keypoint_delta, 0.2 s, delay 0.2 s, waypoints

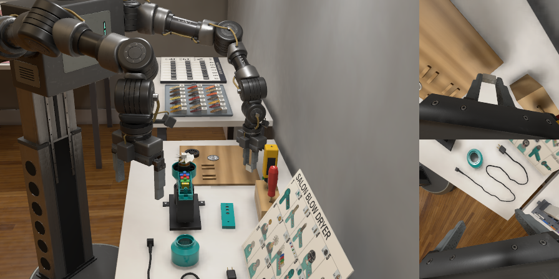R -144 550 923, 0 100 0, 80 0 -60, 110. L 166 816 1531, 0 100 0, 61 0 -79, 30. Base. Camera 900, 1 43 90, 100 -2 0

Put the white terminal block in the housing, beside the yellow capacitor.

R500501499500500498502500501 L441460420504500512492500488 B499500500
